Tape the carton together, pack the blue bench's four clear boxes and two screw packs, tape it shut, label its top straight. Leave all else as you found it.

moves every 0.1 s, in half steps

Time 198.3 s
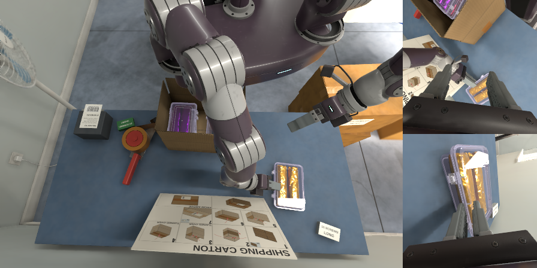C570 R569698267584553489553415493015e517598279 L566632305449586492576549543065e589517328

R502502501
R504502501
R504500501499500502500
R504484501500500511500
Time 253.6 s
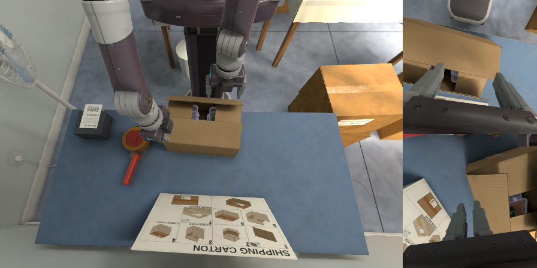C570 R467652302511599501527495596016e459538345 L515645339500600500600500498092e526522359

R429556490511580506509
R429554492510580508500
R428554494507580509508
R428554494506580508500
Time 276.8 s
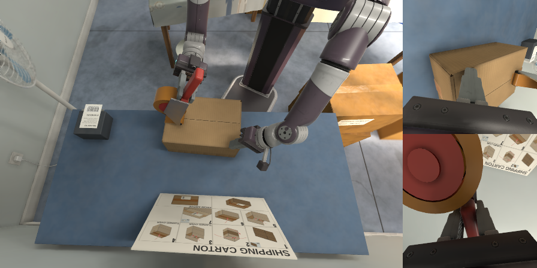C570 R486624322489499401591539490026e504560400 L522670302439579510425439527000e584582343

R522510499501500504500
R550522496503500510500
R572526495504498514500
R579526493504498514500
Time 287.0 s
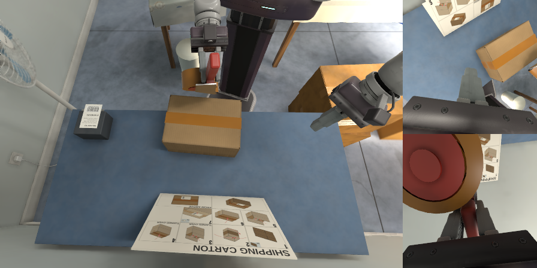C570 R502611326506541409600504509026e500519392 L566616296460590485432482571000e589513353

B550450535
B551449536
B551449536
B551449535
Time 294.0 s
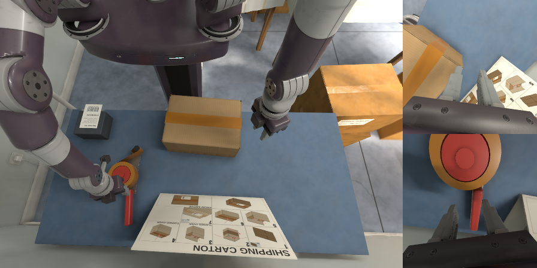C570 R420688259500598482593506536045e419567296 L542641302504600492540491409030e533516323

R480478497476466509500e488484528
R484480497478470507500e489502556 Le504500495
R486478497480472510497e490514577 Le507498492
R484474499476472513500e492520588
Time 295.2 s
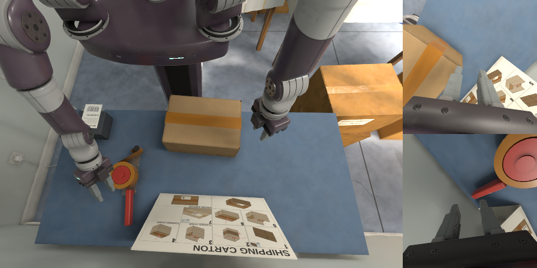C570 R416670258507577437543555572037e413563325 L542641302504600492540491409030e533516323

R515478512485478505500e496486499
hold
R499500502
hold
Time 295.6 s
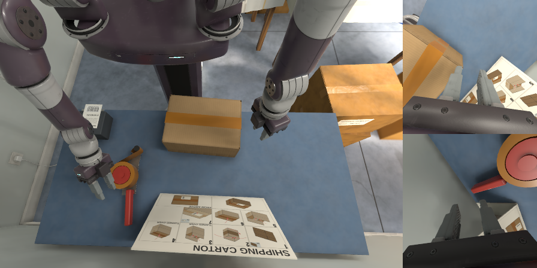C570 R417668259510575434538558572037e413561325 L542641302504600492540491409030e533516323

hold
hold
hold
B500499500
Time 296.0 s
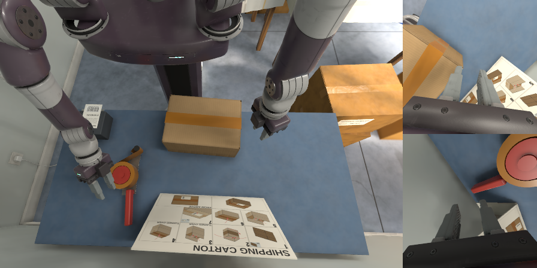C570 R417668259510575434538558572037e413561325 L542641302504600492540491409030e533516323

B495497494
B485494481
B473489466
B463485452
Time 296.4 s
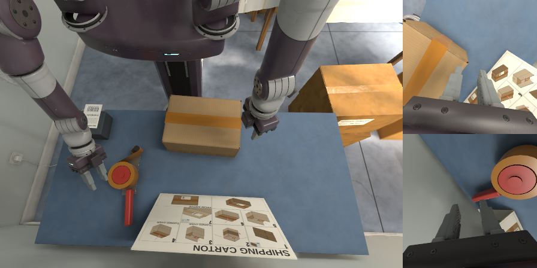C570 R406668270505575434543558569037e407561334 L534641304504600492534492406030e527516325

B453482441
B447480434
B443479429
B442479427
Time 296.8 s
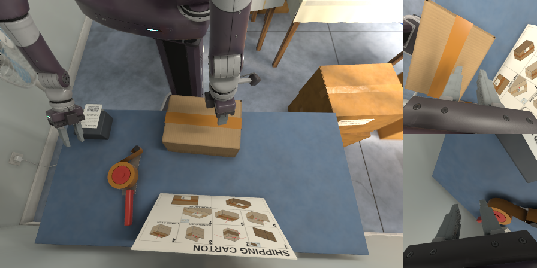C570 R376668309492575434557558559037e392561368 L508640316502600491514491401030e508516337

B443480428
B447481434
B454483442
B463485453
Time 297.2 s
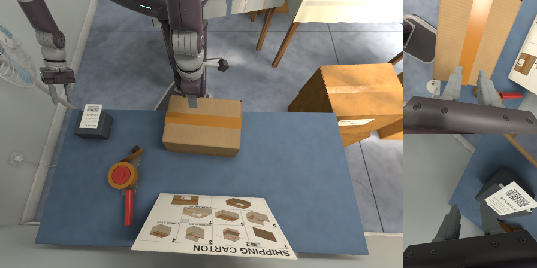C570 R357668349480575436567558547037e383561405 L488640332501600491495491401030e490516352

R502500494500500500500 B473489466
B485494481
hold
hold
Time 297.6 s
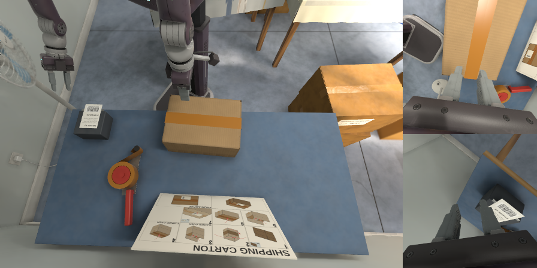C570 R353668360477574437569558543037e382561418 L484640336500600490490491401030e485516358

hold
hold
hold
R501496509
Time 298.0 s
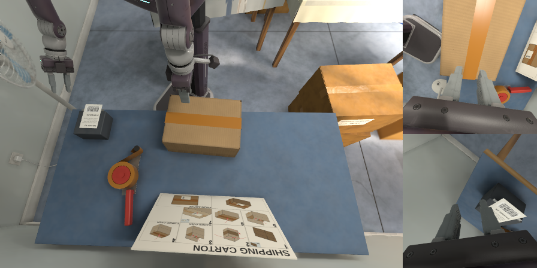C570 R354668359477575438569558544037e382561418 L484641335500600491490491401030e485516358

hold
hold
hold
R520512505495478513500e492514493
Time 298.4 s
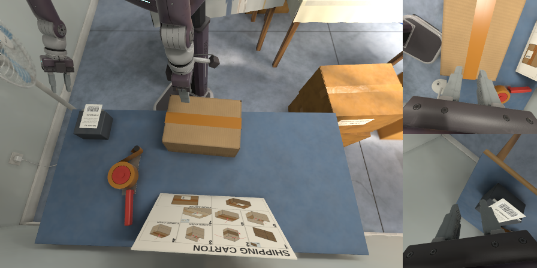C570 R354668359477575438569558544037e382561418 L484641335500600491490491401030e485516358

R537524511489456526496e484528486
R546528514485450531500e478540484
R549524513481452529500e478546484
R550520513479456531500e479552488
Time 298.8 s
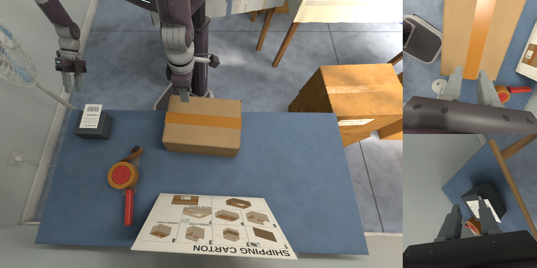C570 R363674360486564424538574556033e378568415 L484641335500600491490491401030e485516358

R551514511474458531496e486558497
R550508513470462532500e489560502 Le501500498
R544502513471470528500e493558508 Le499500496
R526500509481482519500e497536508 Le500500494
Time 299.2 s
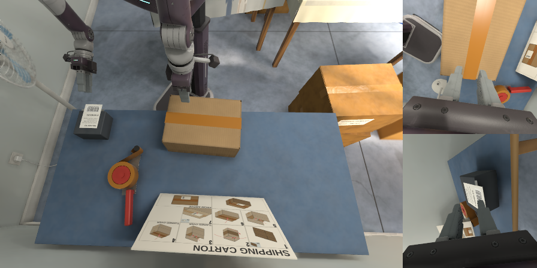C570 R374676363497544410503590544029e375580415 L484641335500600491490491401030e485516358

R511500506
hold
R501498503
hold
hold
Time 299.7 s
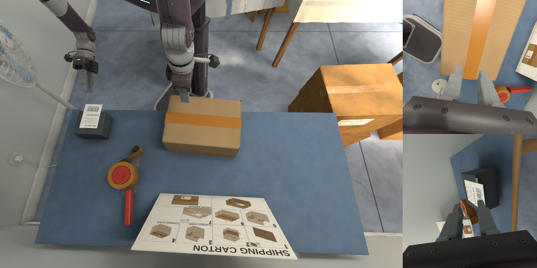C570 R374676363497543410501590543029e375582416 L484641335500600491491491401030e485516357

R505520493484500499500
R510540484468500500500
R512548485461500501500
R511542487461500501500
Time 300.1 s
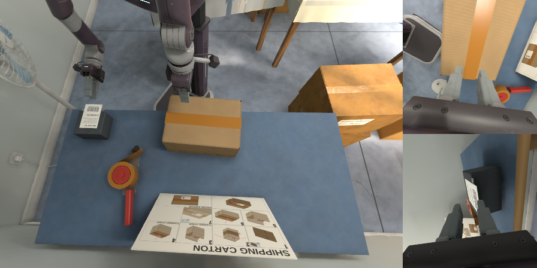C570 R376684359497522402501598522029e377599417 L484641335500600491490491401030e485516358

R512532485470500500500
R508520477483500500500
R504508470492500499500
R500502470498500499471
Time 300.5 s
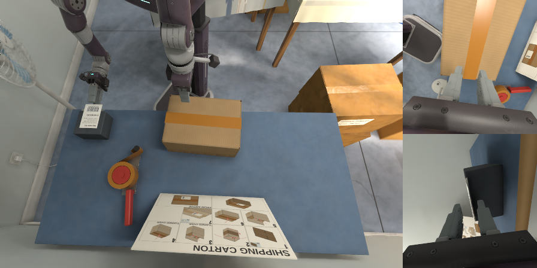C570 R377688355498510401501599510029e382613418 L484641335500600491490491401030e485516358

R500500481500500500500
R498500493
R499498497
hold
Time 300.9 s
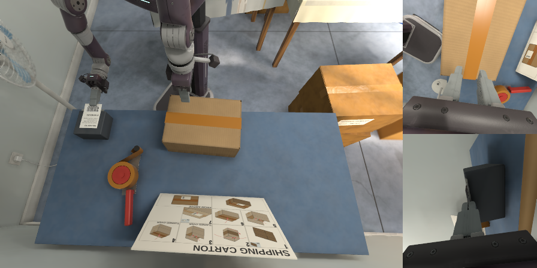C570 R377688352498510401501599510000e382614417 L484641335500600491490491401030e485516358

R499498496
R499496496
R500480500
R502462507
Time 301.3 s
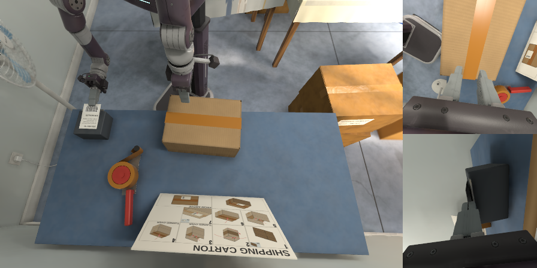C570 R377685351498510401501599510000e382612416 L484641335500600491490491401030e485516358

R500446511
R500436511
R500424511
R499422510
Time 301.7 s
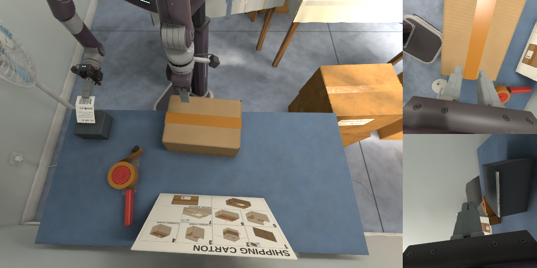C570 R377673353497511401501599511000e380598415 L484641335500600491490491401030e485516358

R500446506
hold
hold
hold
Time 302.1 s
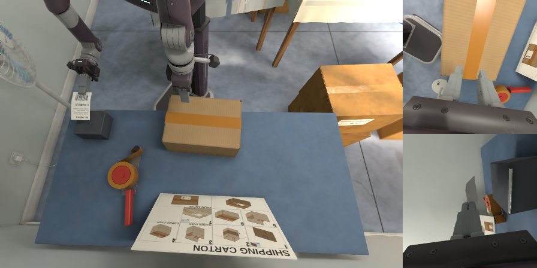C570 R377667354498511401501599511000e380592415 L484641335500600491490491401030e485516358

R535484478496484494500 L552512508504500499500
R572468457493468489500 L607526516510500497500
R594462450493460489500 L631534525513500500500
R598464456494460492500 L622530528513502500500
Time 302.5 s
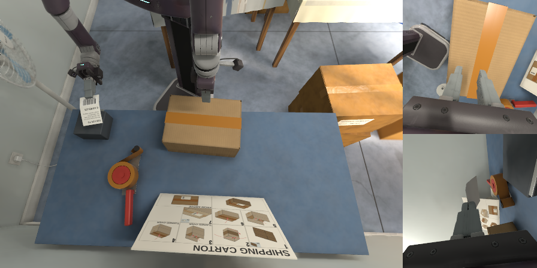C570 R391661345520506402506600507000e383590411 L504647339501600498490498401030e499520352

R598464462496458492500 L576516520
R597466470496458492500 L527498507
R595468478496458492500
R595470482498458495500 L498492499
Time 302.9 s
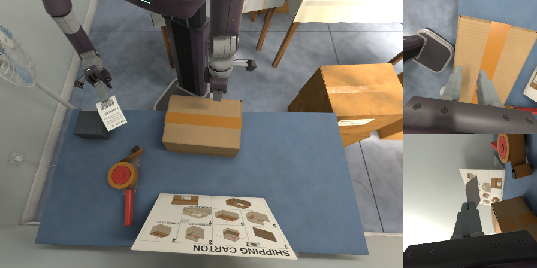C570 R412654338548502412509599507000e388587405 L510648340501600500489500401030e507522351

R600472486499458497500
R604472492499456497500
R602474498498456499500
R600478505497458501500
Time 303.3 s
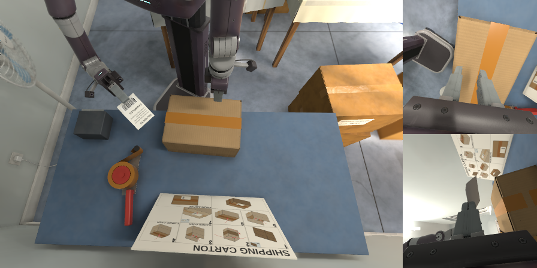C570 R431650336570500428508599509000e395585400 L511648340501600500489500401030e507522352

R598482511499458504500
R595484514498458506500
R596486516497458508500
R595490520497458509500
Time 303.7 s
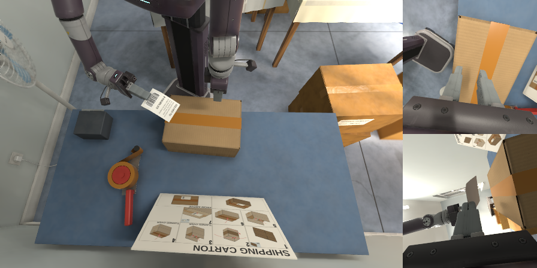C570 R452647338588502452502600509000e402583396 L511648340501600500489500401030e507522352

R593494524496458511500
R591496525495458513500
R589500529495460515500
R583502529493464514500
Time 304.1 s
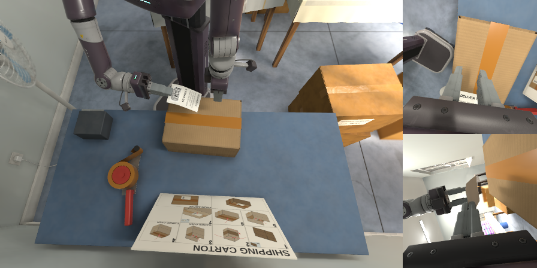C570 R471647342597510480491599505000e411583392 L511648340501600500489500401030e507522352

R552502520495476509500
R518500508
hold
hold
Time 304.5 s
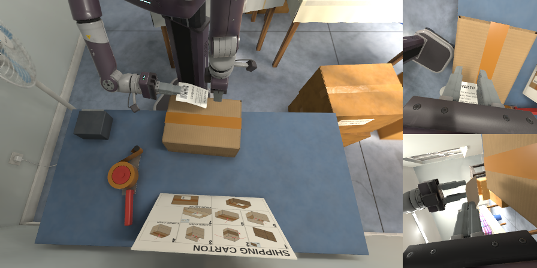C570 R478647344599513490487599502000e415584391 L511648340501600500489500401030e507522352

hold
hold
R501496504
hold
